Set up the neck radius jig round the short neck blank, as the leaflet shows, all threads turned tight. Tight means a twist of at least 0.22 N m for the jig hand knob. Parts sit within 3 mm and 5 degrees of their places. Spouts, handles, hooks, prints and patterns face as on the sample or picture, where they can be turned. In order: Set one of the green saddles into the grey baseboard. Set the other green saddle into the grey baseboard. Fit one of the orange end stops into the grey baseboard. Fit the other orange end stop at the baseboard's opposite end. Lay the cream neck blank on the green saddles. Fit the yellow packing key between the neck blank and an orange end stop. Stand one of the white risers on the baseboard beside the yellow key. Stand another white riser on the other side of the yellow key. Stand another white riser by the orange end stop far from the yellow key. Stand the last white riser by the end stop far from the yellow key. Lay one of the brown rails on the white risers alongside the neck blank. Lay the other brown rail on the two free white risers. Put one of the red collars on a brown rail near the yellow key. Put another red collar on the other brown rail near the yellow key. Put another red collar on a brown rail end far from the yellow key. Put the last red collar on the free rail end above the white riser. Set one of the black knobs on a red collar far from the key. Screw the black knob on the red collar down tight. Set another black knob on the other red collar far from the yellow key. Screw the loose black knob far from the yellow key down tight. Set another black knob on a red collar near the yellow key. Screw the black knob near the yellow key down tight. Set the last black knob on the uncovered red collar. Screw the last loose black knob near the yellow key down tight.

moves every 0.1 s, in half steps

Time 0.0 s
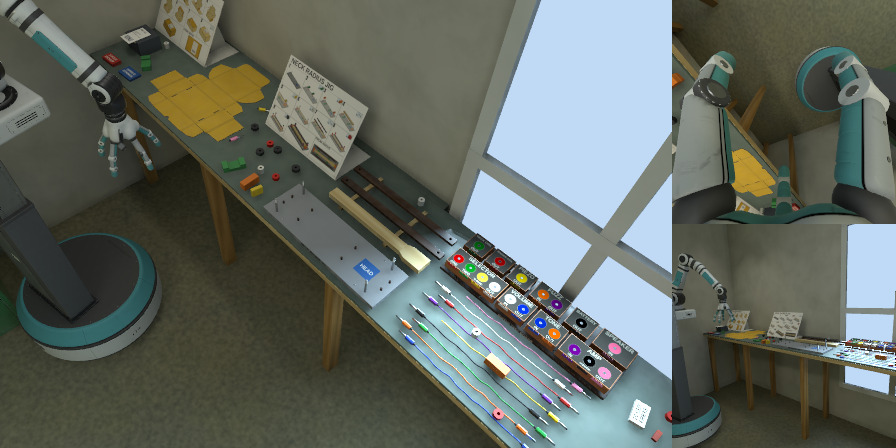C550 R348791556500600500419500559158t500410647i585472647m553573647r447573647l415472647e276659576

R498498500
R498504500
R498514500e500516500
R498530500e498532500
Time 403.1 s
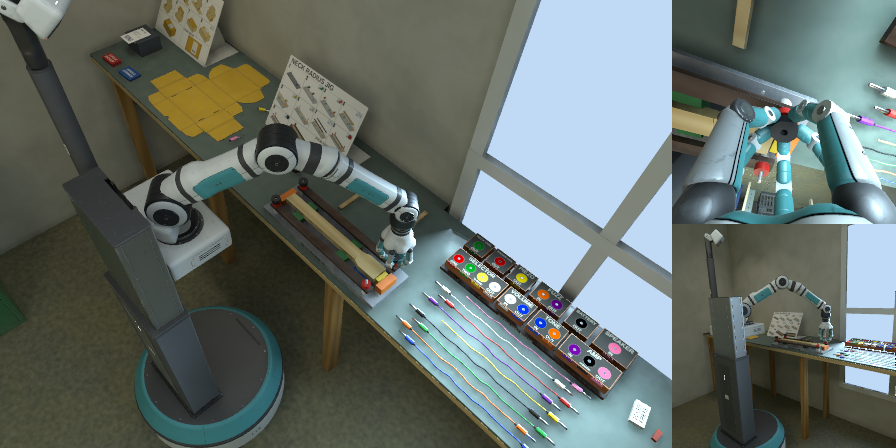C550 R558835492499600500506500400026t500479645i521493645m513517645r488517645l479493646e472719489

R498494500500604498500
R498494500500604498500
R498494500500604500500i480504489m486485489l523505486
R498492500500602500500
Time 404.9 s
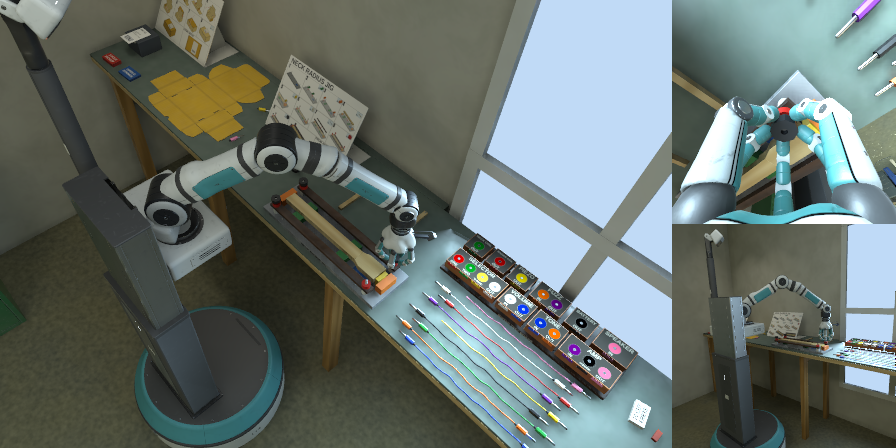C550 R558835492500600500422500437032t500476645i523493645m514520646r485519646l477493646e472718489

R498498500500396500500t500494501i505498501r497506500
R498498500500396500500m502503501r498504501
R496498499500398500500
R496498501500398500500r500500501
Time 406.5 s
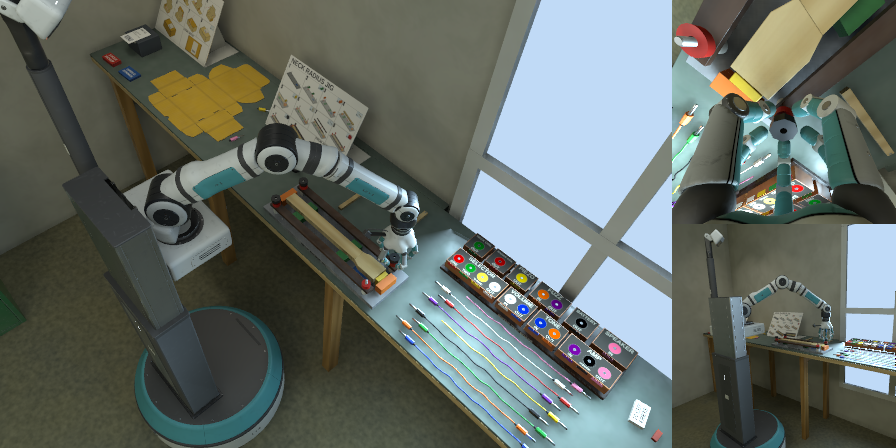C550 R558835492500600500582500558044t500470646i528491646m518524646r483524647l472491646e472718489

R496498499500398500500
R498496500500398498500
R498496500500396498500
R498498500500396500500
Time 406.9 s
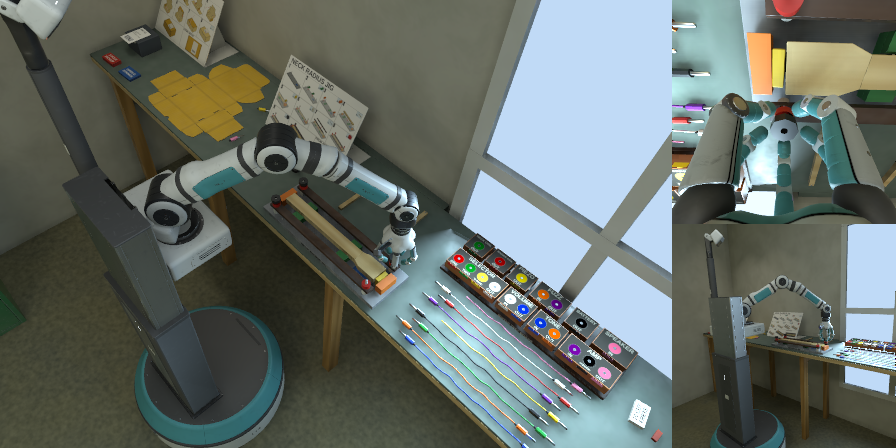C550 R558835492500600500506500600044t500470646i528491646m518524646r483524647l472491646e472718489

R498498500500396500500
R498498500500398500500
R496496499500398500500
R496498499500406500500
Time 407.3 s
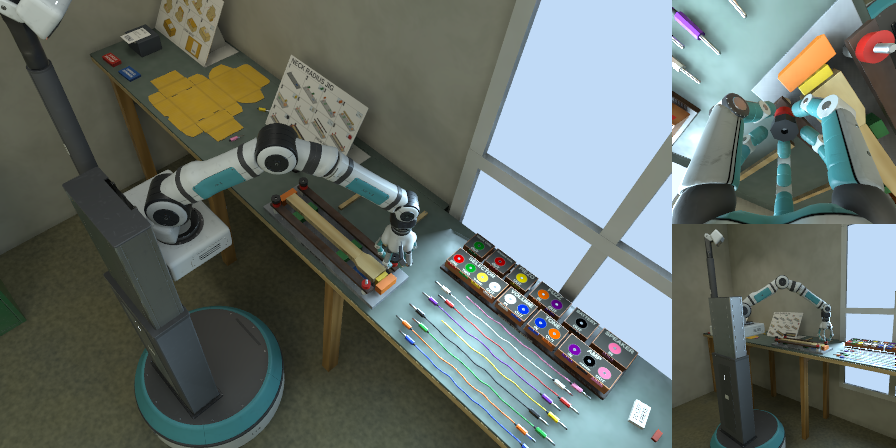C550 R558835492500600500433500574044t500470646i528491646m518524646r483524647l472491646e472718489

R498498500500444500500
hold
hold
hold
Rt500503500i497501500m498497500r502497500l503501500
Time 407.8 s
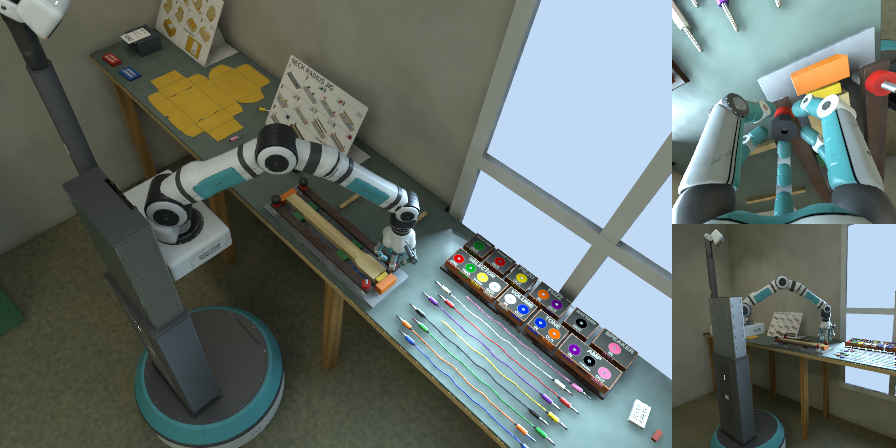C550 R558835492500600500417500556044t500470646i528491646m518524646r483524647l472491646e472718489

Rt500504500i496501500m497496500r503496500l504501500
Rt500504500r503496500
R496498499500502498500t500504500i496501500m497496500r503495500l504501500
Rt500504500i496502500m497496500l504501500
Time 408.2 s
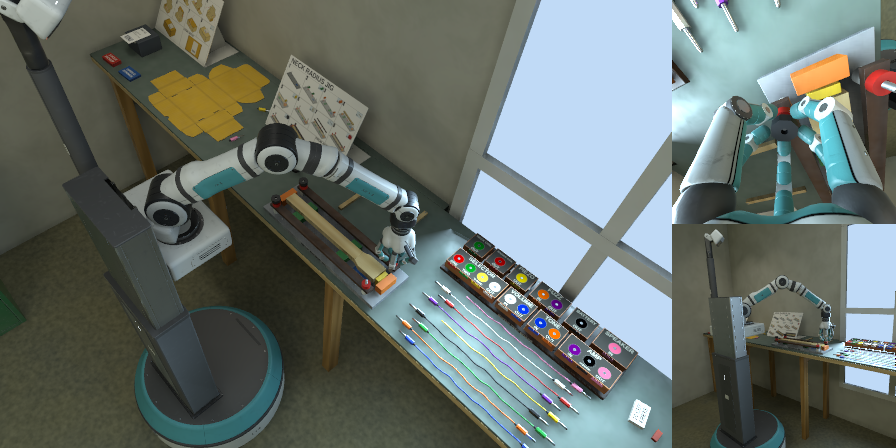C550 R558835492500600500417500557034t500475646i524492646m515521647r485520647l475492646e472718489

R498496500500508500500t500504500i496502500r502497500l504501500
R498496500500546500500t500503499i495502498m497495498r504495497l505502498
R498498500500584500500t500508496i489504494m492489493r508489493l512504494
R498496500500600500500t500510495i486505492m489487491r509486491l514505492
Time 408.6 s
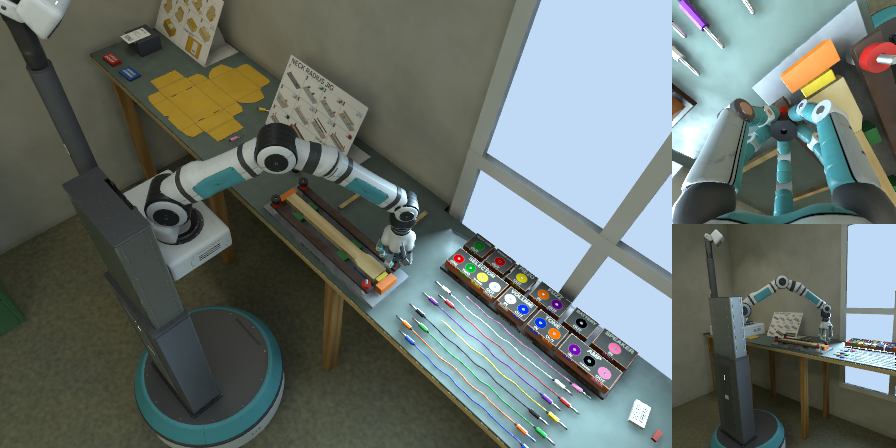C550 R558835492500600500434500575029t500477646i522493646m514518647r487518647l478493646e472718489

R498496500500602500500t500511494i486505492m488487490r509486491l515505492
R498496500500604500500t500512493i483506490m487485489r511484489l517506490
R498494500500604500500t500513493i482506490m486484488r512483489l518506490
R498494500500604500500t500514493i481506489r512482488l519507489
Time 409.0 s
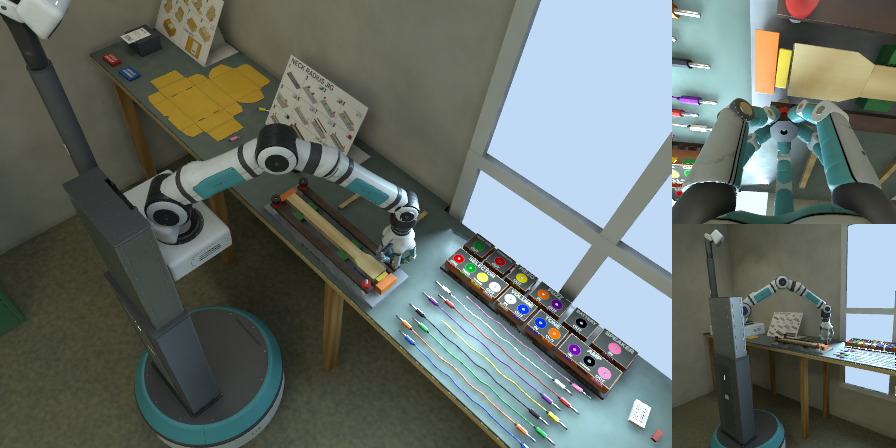C550 R558835492499600500516500599027t500478645i520493645m514517646r488517646l479493645e472718489

R498494500500604498500m485483487
R498494500500602498500t500514492l519507488
R498494500500602500500
R498494500500604500500m485484487l519507489
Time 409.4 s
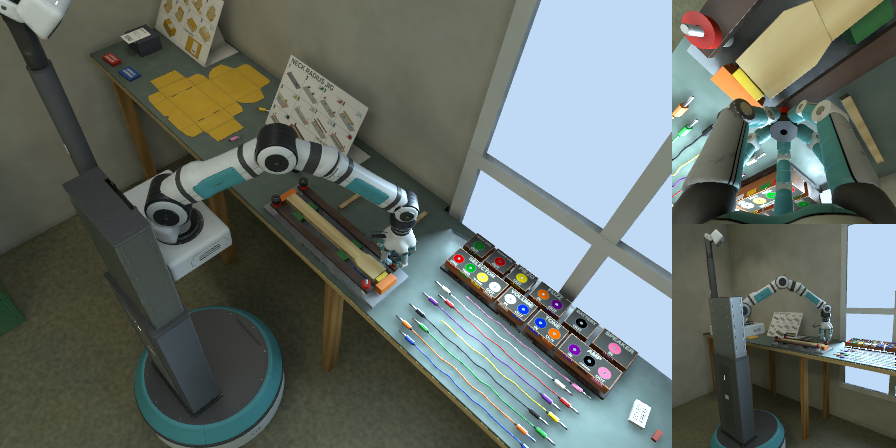C550 R558835492500600500581500558026t500479645i520494645m514517646r488517646l480493645e472718489

R498494500500604500500
R498494500502604500500
R498494500500604498500
R498494500500602498500
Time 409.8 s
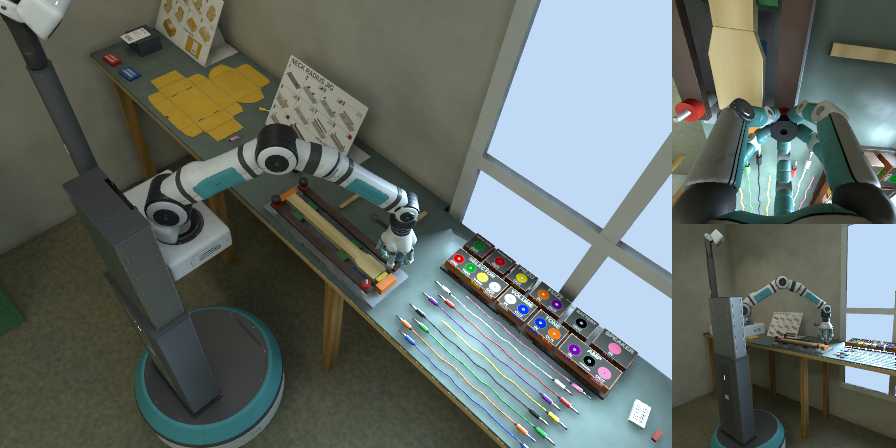C550 R558835492500600500598500482026t500478645i520494645m513517646r488516646l480492645e472718489

R498494500500602500500
R498494500500604500500
R498494500500604500500
R498494500502604498500m485484487r513483487l519508488
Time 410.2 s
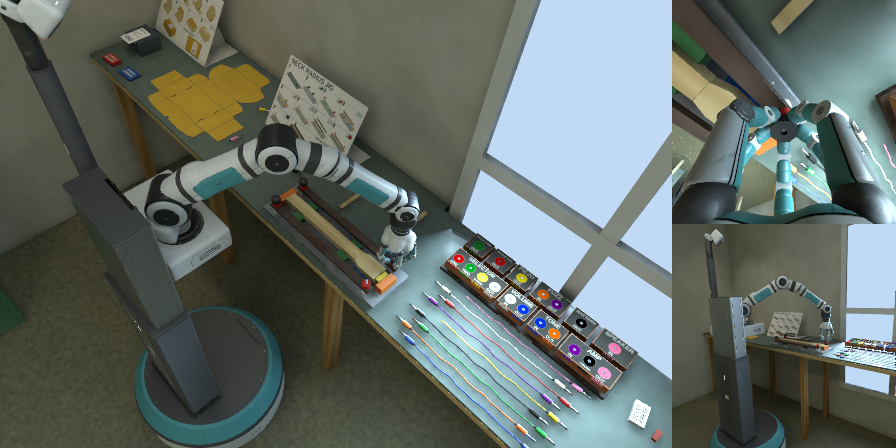C550 R558835492499600500556500417026t500479645i520494645m513517646r487517646l479492645e472719489

R498494500500604498500
R498492500500604500500
R498492500500602500500
R498494500500602498500
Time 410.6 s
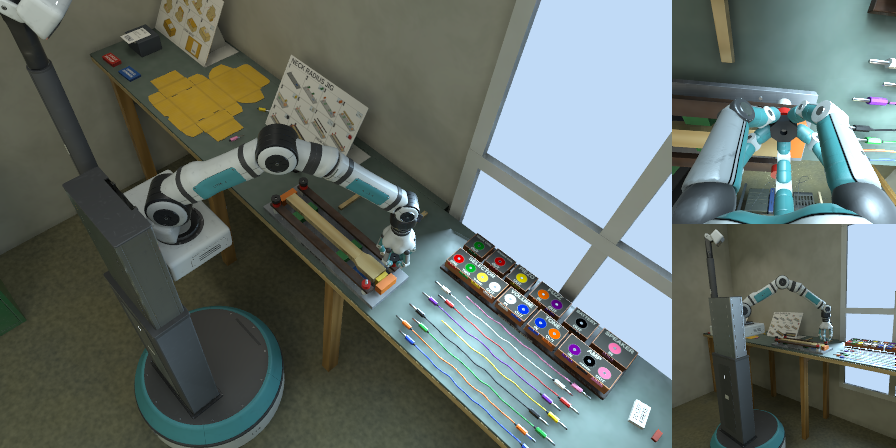C550 R558835492499600500481500402026t500479645i520494645m513517646r488517646l479493645e472719489

R498492500500604498500
R498492500500604500500
R498492500500604500500
R498492500500602498500
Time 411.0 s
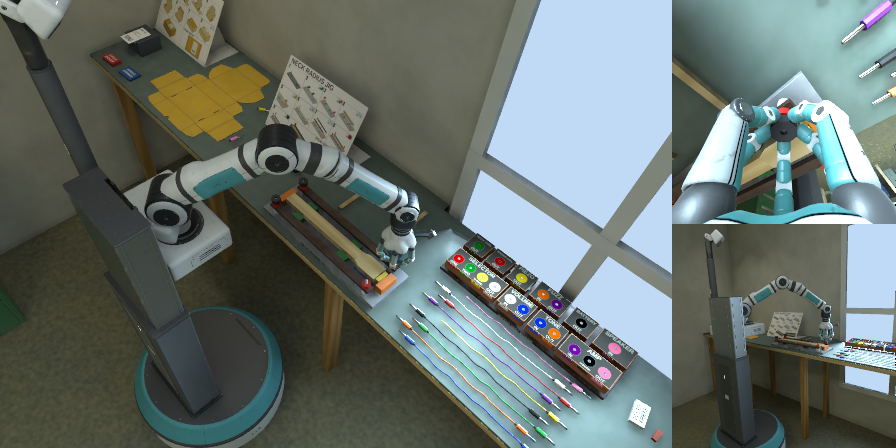C550 R558836492499600500416499445026t500479645i520494645m513517646r488517646l479493645e472719489

R498492500500572498500
R498492500500530500500
hold
Ri481504489m484484487r513482487l519508488
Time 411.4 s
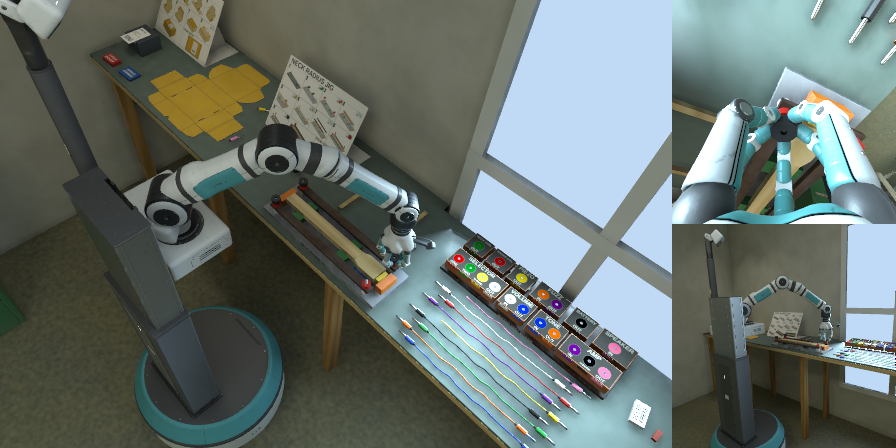C550 R558836492499600500403499475026t500479645i520494645m513517646r488517646l479493645e472719489

Rt500512494i483504491m486485489r512484489l517508490
Rt500506497i492502496m493493496r506492496l508504496
Rt500499500i500501500m500499500r500500501l501500500
R498494500500498498500i501500500m500500499r500501500l499500500
Rm500500499r500500499
R496496501500488500500t500499500i500499499m500500499r500500499l499500499
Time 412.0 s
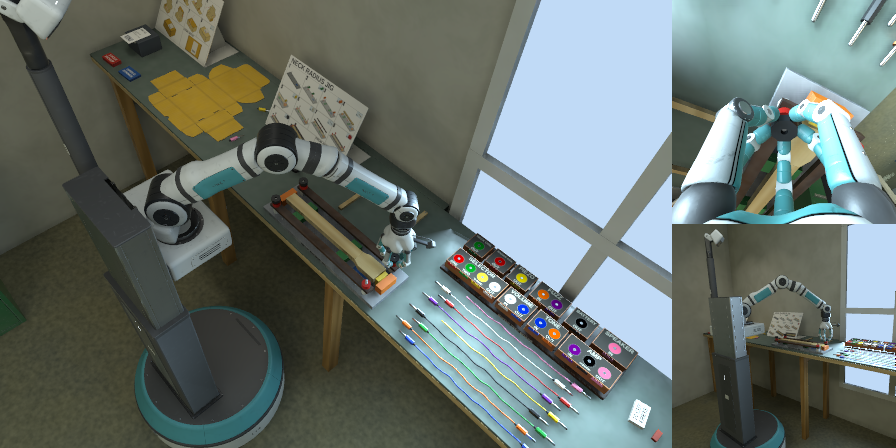C550 R558835492500600500403500474031t500477645i522494646m515519646r486519647l478493646e472718489

R496500501500472500500t500498500i501499500m501501500r499500499l499499500
R496500501500444500500t500496500i504498499m502503499r498503499l496499499
R496500499500416500500r498503499l496499500
R498500498500404500500l497499500
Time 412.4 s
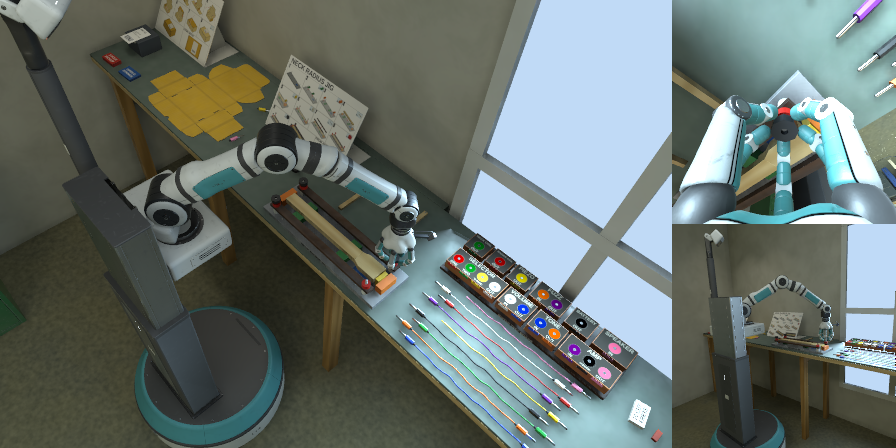C550 R558835492500600500422500437036t500474645i525493645m516521645r485521646l475492645e472718489

R498498498500400500500t500499500i502499500m501502500r499502500
R496498501500400500500t500498501i502499502m501502501r499502501l499500501
R496498501500400500500t500498501r499502501l498500501
R498498500500400500500t500497501i502499501
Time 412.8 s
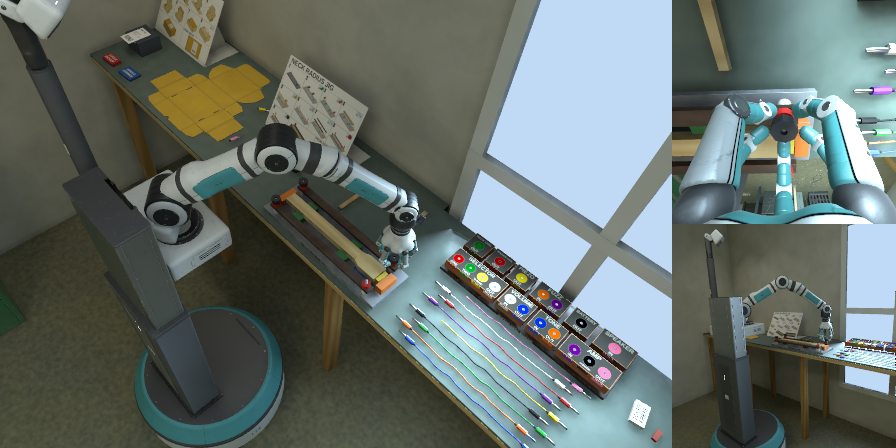C550 R558835492500600500488500401040t500472646i527491646m517523646r483523646l473491646e472718489

R498498500500400500500
R498498498500400500500r499501500
R496496499500400500500m500501500
R496496501500400500500
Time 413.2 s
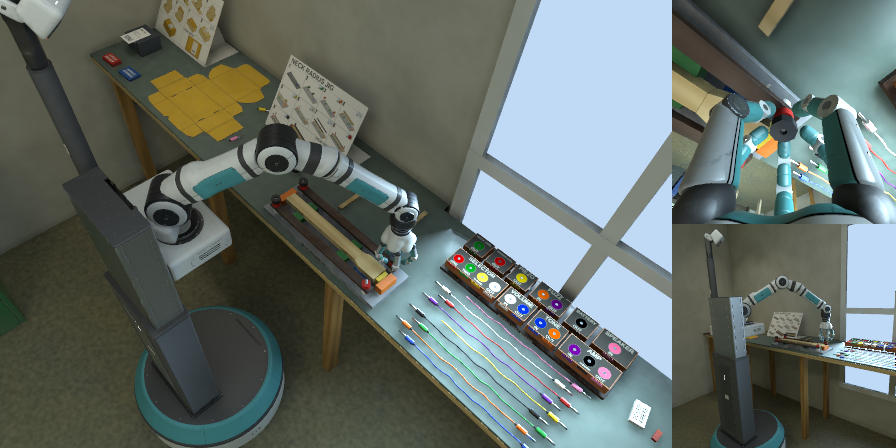C550 R558835492500600500560500420043t500470647i528491646m517523646r483524646l472491646e472718489

R498498500500400500500
R498498500500400500500
R498498500500400500500
R498498500500400500500
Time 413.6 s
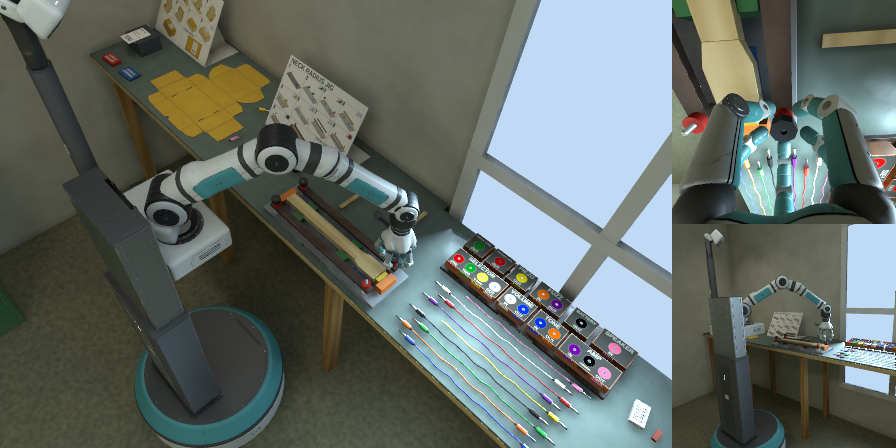C550 R558835492500600500599500485043t500470647i528491646m517524646r482524646l472491646e472718489

R498498498500400500500
R498498498500400500500
R496498501500400500500
R496496501500400498500
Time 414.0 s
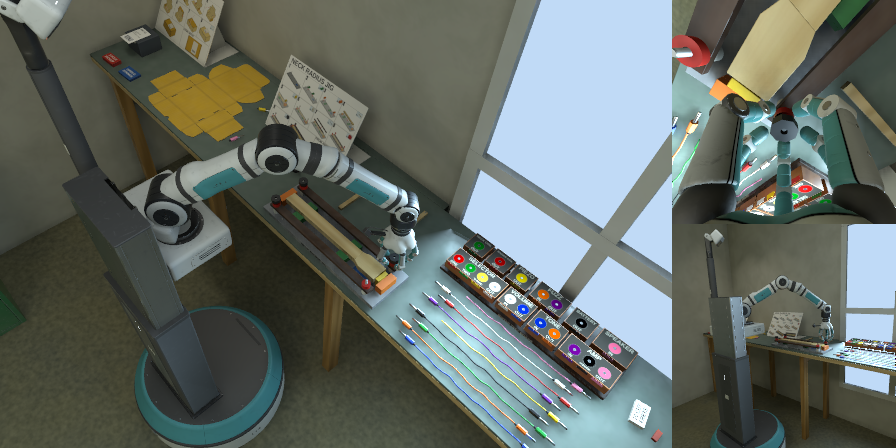C550 R558835492499600500581500558043t500470647i528491646m517524646r482524646l472491646e472719489

R498496500500398498500
R498498500500398500500
R498498500500400500500
R498498498500400500500
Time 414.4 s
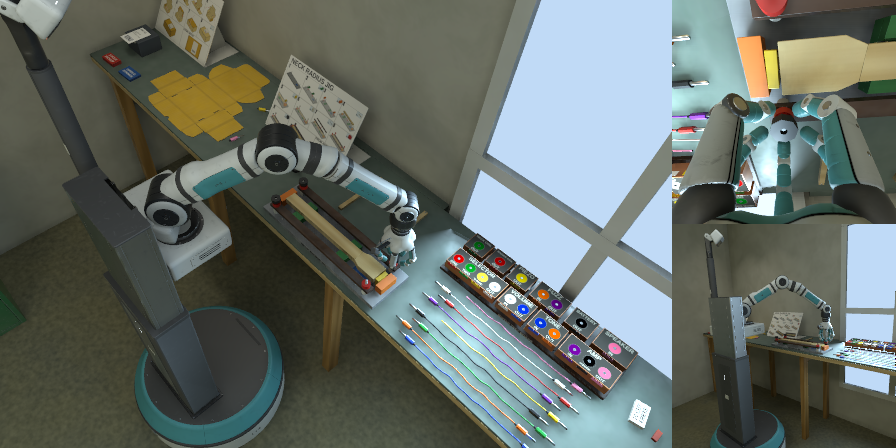C550 R558835492500600500517500598043t500470647i528491646m517524646r482524646l472491646e472718489

R498496498500400500500
R496496501500400500500
R496498501500400500500
R498498500500400500500
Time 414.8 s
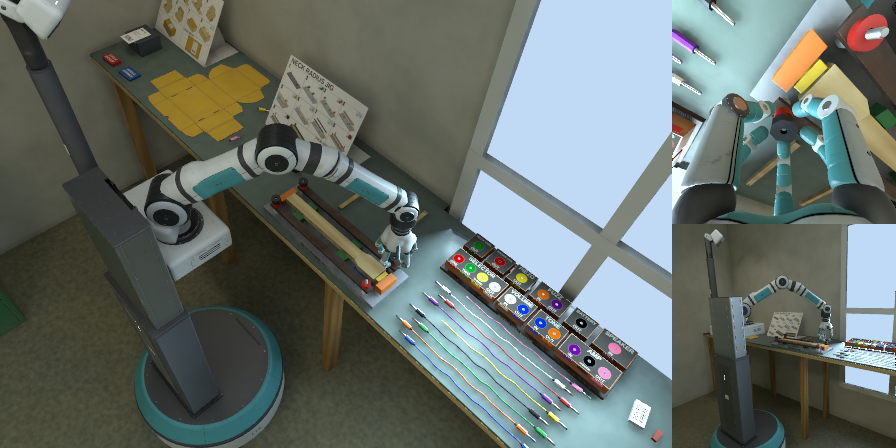C550 R558835492500600500444500583043t500470647i528491646m517524646r482524646l472491646e472718489

R498498500500400498500
R498498500500400498500
R498498498500416500500
R498498498500456500500
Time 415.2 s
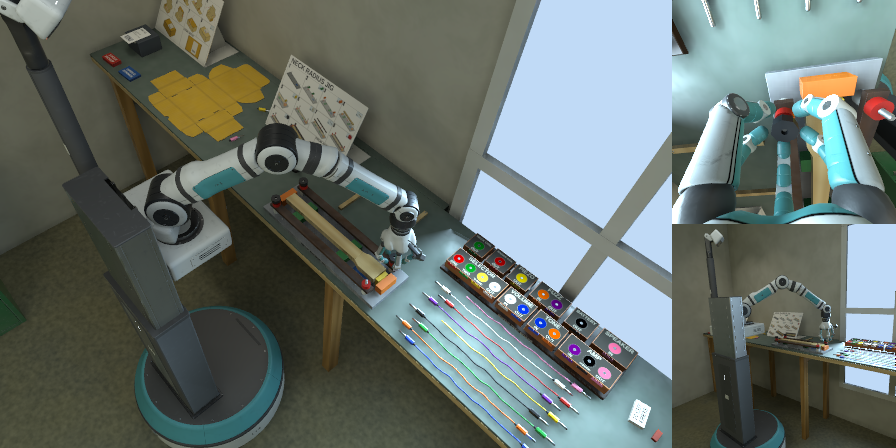C550 R558835492500600500403500525043t500470647i528491646m517524646r482524646l472491646e472718489

R496498501500488500500
R496496501
hold
Rt500503500i499500500m499498500r501498500l502500500
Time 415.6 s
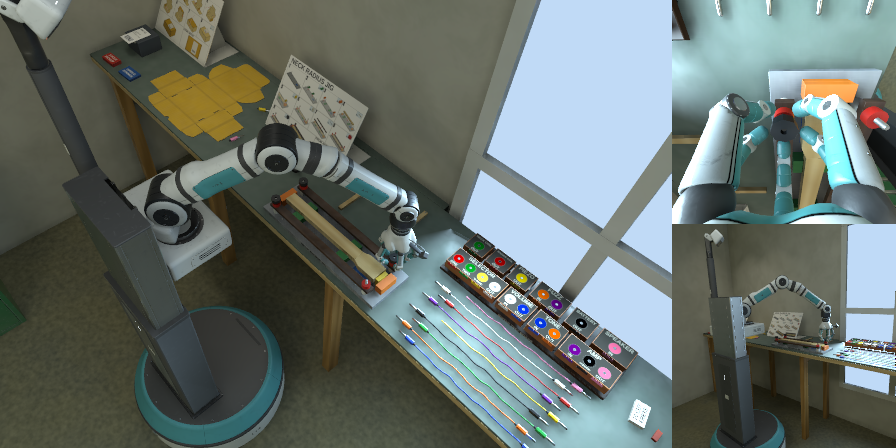C550 R558835492500600500402500520043t500470647i528491646m517524646r482524646l472491646e472718489

Rt500506500i495501500m497496500r503495500l505501500
Rt500509500i492502500m495493500r505493500l509503500
R498498500500502500500t500505500i491503500m498497500r503496500l504501500
Rt500505500i496501500m497496500r503496500l505502500
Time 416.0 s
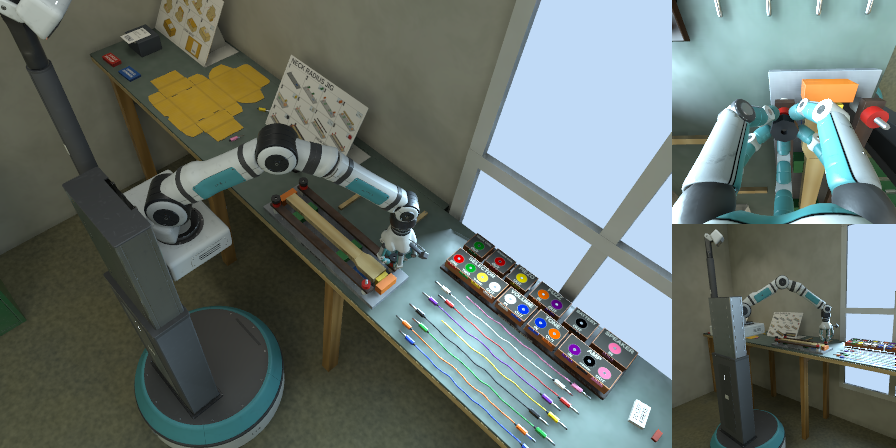C550 R558835492500600500402500520031t500477647i522493647m514519646r486519647l478493647e472718489

Rt500502499i498501499m499498499r502497499l503501499
R496498501500518500500t500512494i485505491m490487492r510486491l517505491
R496498501500558500500t500519489i475508484m485479484r516478483l526508483
R498498500500590500500t500520488i474509483m484479483r516478482l526508482
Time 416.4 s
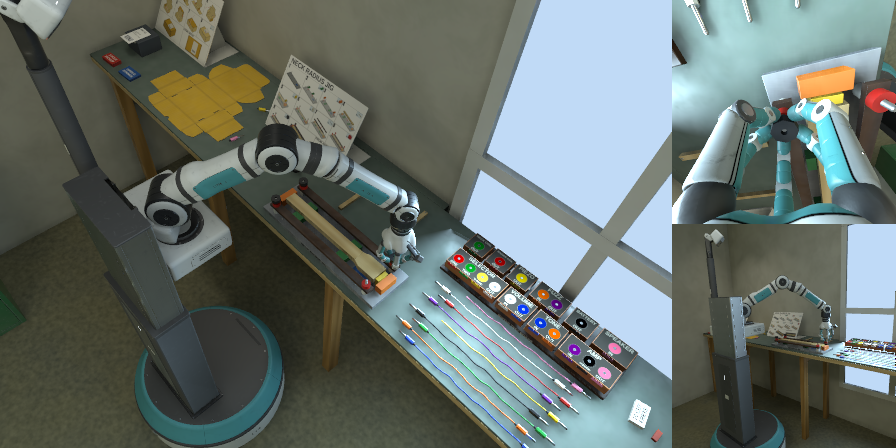C550 R558836492500600500412500548026t500479646i521492645m513517645r487517645l480494646e472719489

R498496498500602498500t500521487i473510481m483478482r517477481l528508481
R496496501500604498500t500522486i471512479m481476480r518475479l530508479
R496496501500604500500t500523486i470512478m480475479r519474478l531508478
R496494501500602500500t500524485m480474478r519473478l532508477
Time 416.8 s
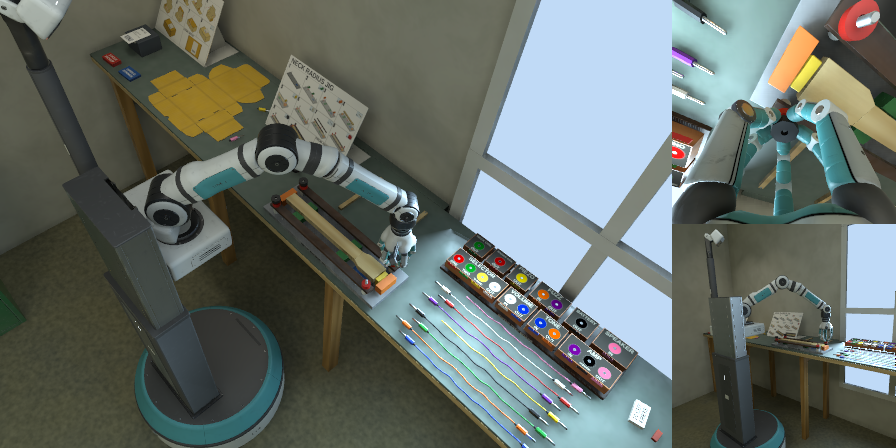C550 R558836492500600500464500593025t500480646i520492645m513517645r487517645l480495645e472718489

R498494500500602500500r520473477
R498494500500604500500i470513478l532507477
R498494500500604500500
R498494500500604500500
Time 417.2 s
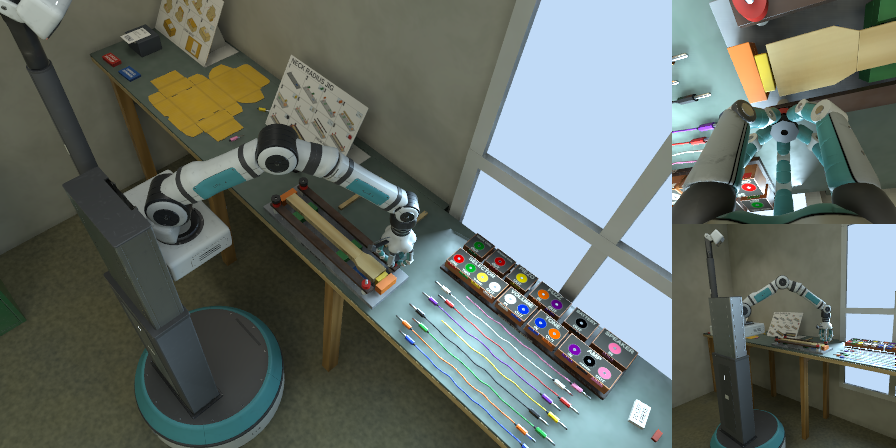C550 R558836492499600500550501587025t500480646i520492645m513517645r487517645l481494645e472719489

R498494500500604498500t500523485m480475478r520474478
R498494500500602498500
R498494500502602500500
R498494500502604500500
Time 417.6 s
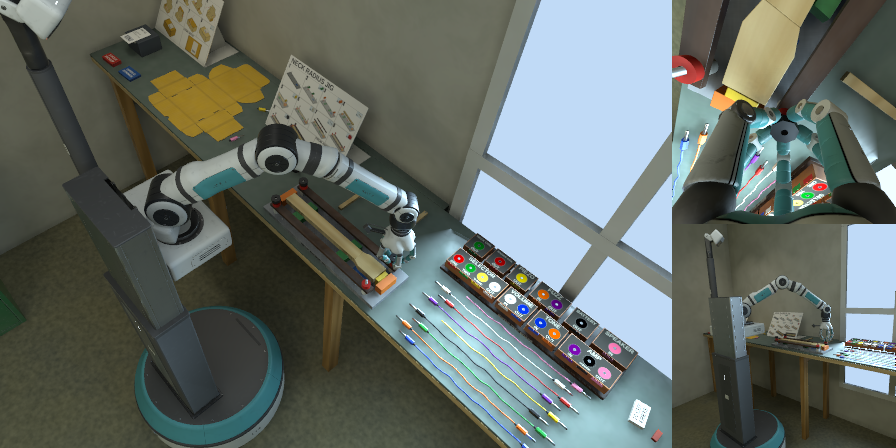C550 R558836492500600500597500526025t500480645i520492645m512517645r487517645l481494645e472718489

R498494502500604500500
R498494502500604500500
R498494500500604500500
R498494500500602500500
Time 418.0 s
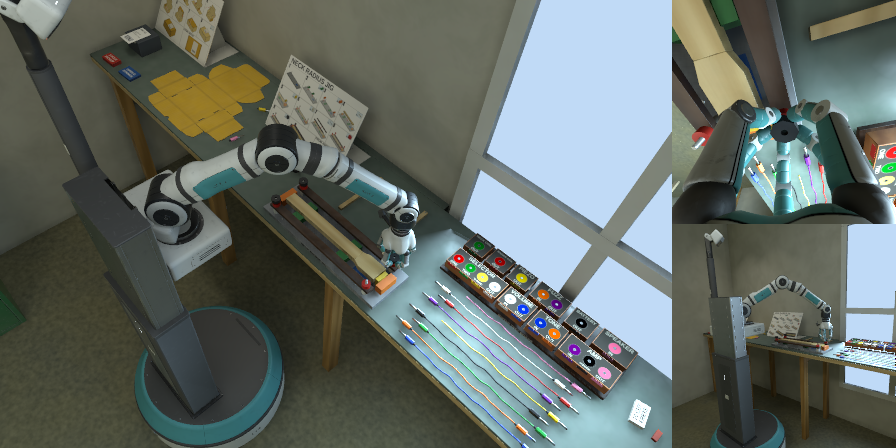C550 R558836492499600500586501449025t500480645i520492645m512517645r487517645l480494645e472719489

R498494500500602498500i470514478r520474477l533506477
R498494500500604498500
R500494500500604500500
R500494500500604500500
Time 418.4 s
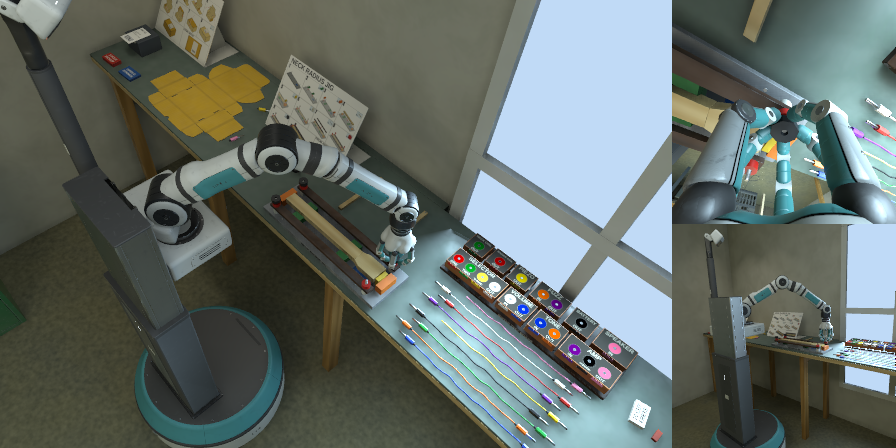C550 R558836492500600500534500406025t500480645i520492645m512517645r487517645l480494645e472719489

R498494500500604500500
R498494500500604500500
R500494500500604498500
R500494498500604498500t500523485i471517477m478476478l533502477
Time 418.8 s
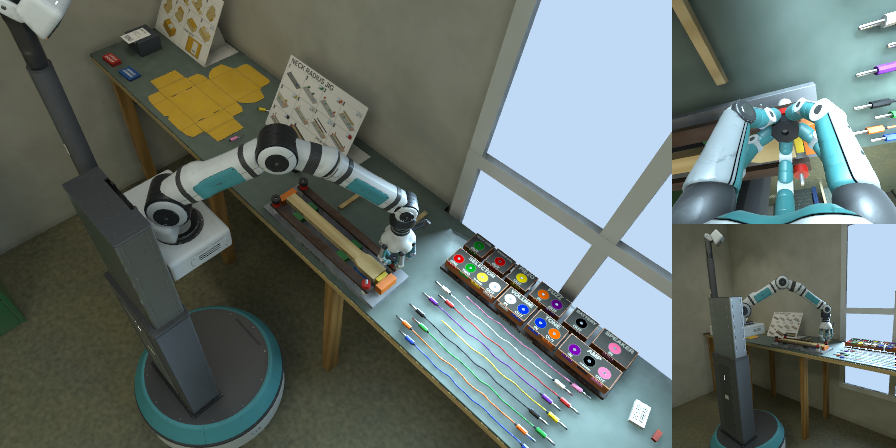C550 R558836492500600500449500414025t500480645i519489645m516515645r491519645l481498645e472719489

R500494498500598500500m476477478r516471478l534500477
R500494498500562500500i472521477m473479478r513470478l533497478
R500494498500524500500i472523477r511469479l534494478
Ri473524477m470481478r510469479l534492478
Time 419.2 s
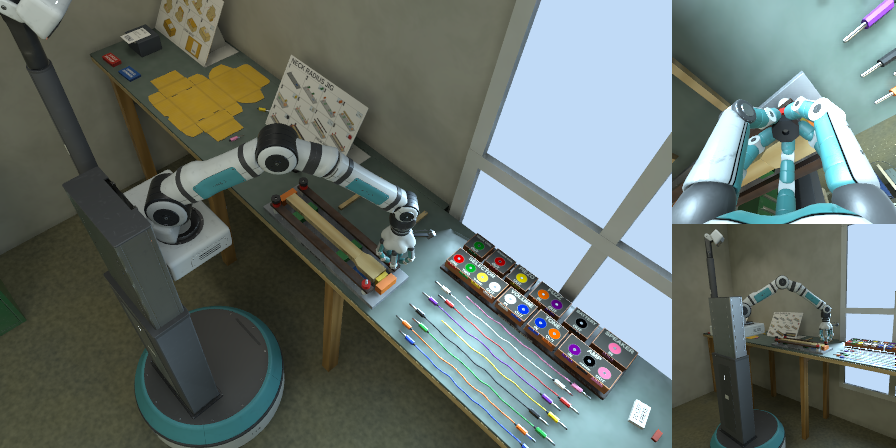C550 R558836492500600500422500438026t500480645i519488645m518514645r493519645l481499645e472719489

hold
Rt500518490i476518482m478482483r511476484l528496483
Rt500506497i492506496m492494496r503491496l510499496
Rt500499500i499499500m501500500r501500500l500501500
Ri500499500r500501500l499500500
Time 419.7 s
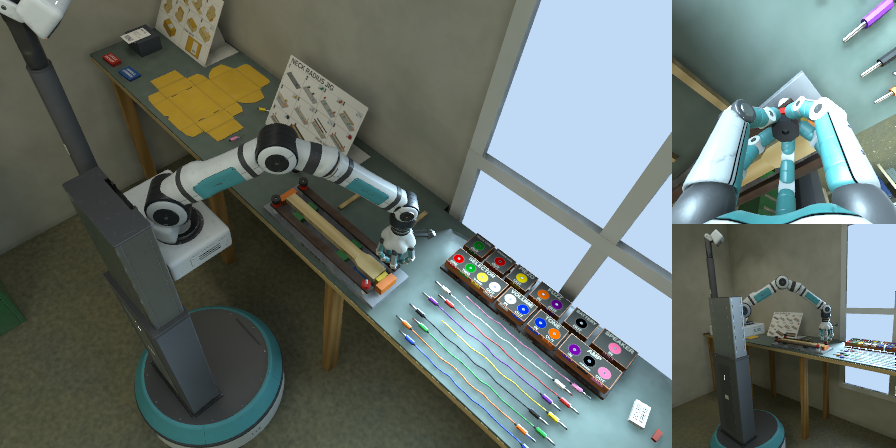C550 R558836492500600500421500438028t500479646i520488646m519514646r493521646l479500646e472719489

Rt500499499m500500499r499500499
Ri501500499m500500499l501498499
Rt500498500i503500500m501502500r499501499l499498499
R498496498t500494500i507501500m502507500r495503499l495494499
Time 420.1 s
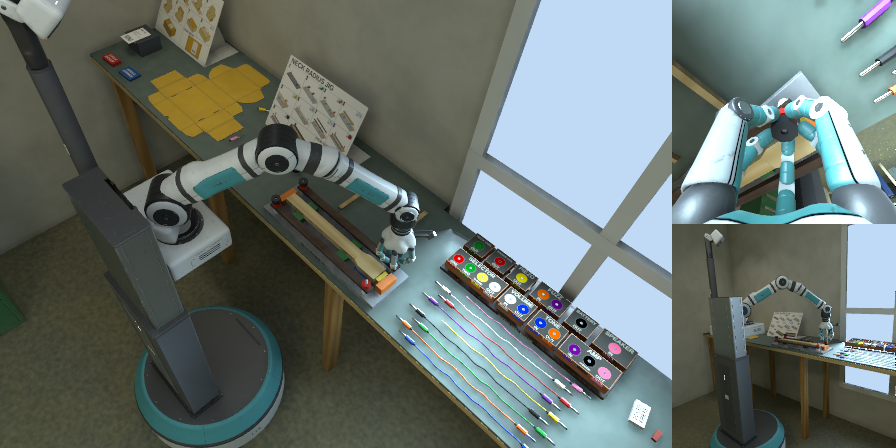C550 R558836492500600500421500439031t500477645i521487645m519515645r491522646l477500646e472719489

Rt500492501i507502501m500508501r492504500l493493500
Rt500494501i505503501m499507501r493502501l493492501
R496496501m498504501l497495501
R496478501
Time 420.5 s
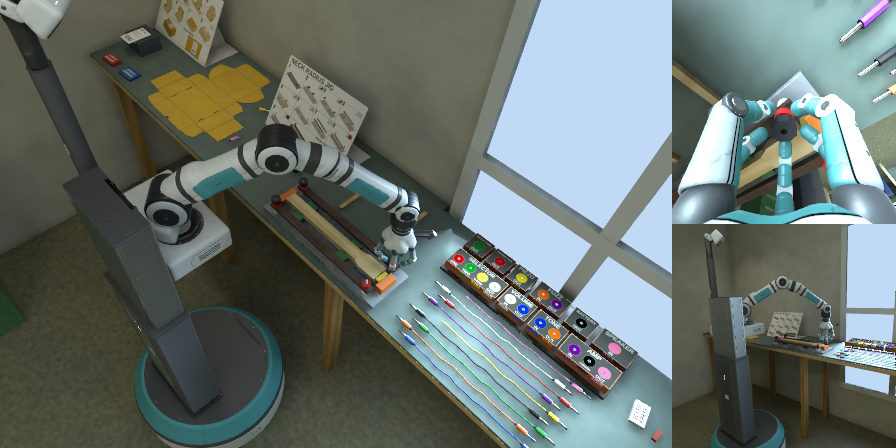C550 R558835492500600500421500439043t500470646i527489646m519522646r484525646l471492646e472718489

R492458503500498498500i501501500
R480444522500486498500r499499500l501500500
R462442546500472500500m500501500
R447458567500462502500
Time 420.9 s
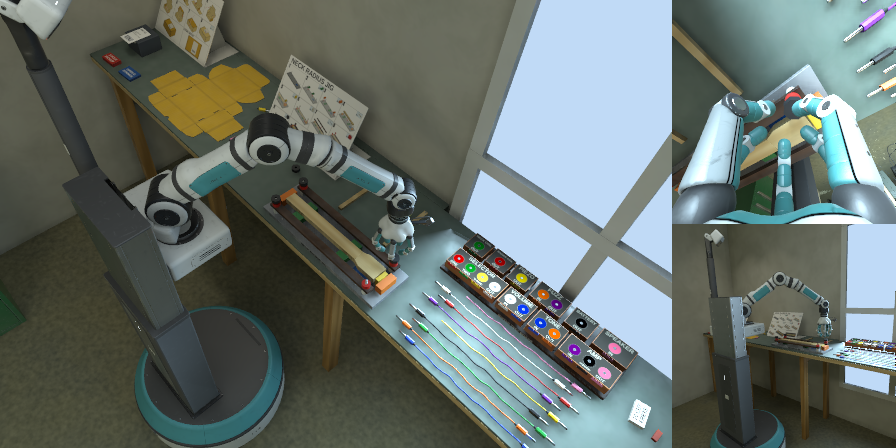C550 R554825497500600500428500431044t500470646i528491646m518524646r483524646l471491646e466710491

R437478579500454502500
R434490583500446500500
R434494583500440500500
R432498584500436500500
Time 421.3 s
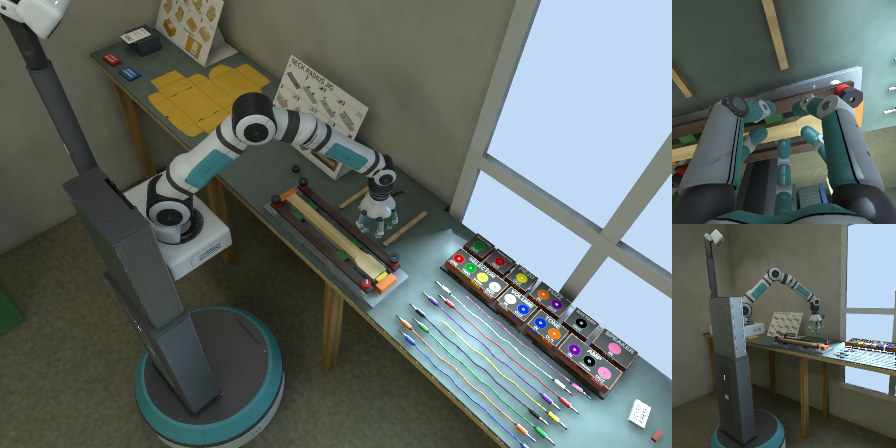C550 R541822516500600500461500408044t500470646i528491646m518524646r482524646l471491646e457702499

R432498586500434500500
R434498583500430502500
R434498583500428502500
R434498583502426502500
